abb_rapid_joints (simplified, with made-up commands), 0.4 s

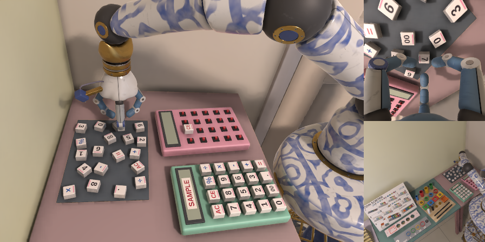R joints -9 55 -43 74 37 66 49, 606 -141 26, -1 0 -100, 8 -100 0, 32, tips 0 -24 132, 21 12 133, -21 12 133. Torso joints 516. Base. Camera 561 385 505, -16 -73 -67, -99 11 11
MoveAbsJ [-9.4,54.7,-42.7,74.3,37.2,65.6,49.1], v10, fine, tool0;
g_MoveTo 31.8;
Set_thumb [0.0,-24.0,132.4];
Set_index [20.7,11.7,133.0];
Set_middle [-20.7,12.0,132.6];
Set_torso [516.5];
Set_base [0.0,0.0,0.0];

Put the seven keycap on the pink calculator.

MoveAbsJ [-9.3,55.4,-42.2,74.9,37.6,64.3,48.8], v30, fine, tool0;
g_MoveTo 31.9;
Set_thumb [0.0,-23.9,132.4];
Set_index [20.4,11.7,132.8];
Set_middle [-20.8,12.1,132.6];
Set_base [0.1,-0.1,0.0];
